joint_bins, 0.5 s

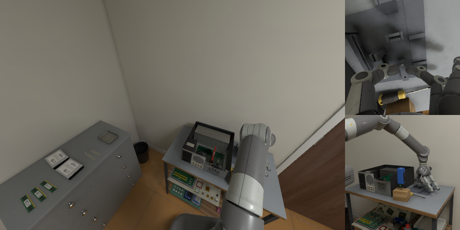R joints 20 65 -27 71 16 59 61, 606 -396 834, 0 0 -100, -65 -76 0, 13, tips 0 -19 158, 30 125 157, 0 17 160, -30 123 159. Torso joints 818. Base. Camera 27 166 1701, 79 9 -61, 11 -99 0

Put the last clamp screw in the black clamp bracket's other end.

129 133 129 125 130 125 129 22 128 128 128 128 128 128 128 128 128 128 128 128 128 128 128 128
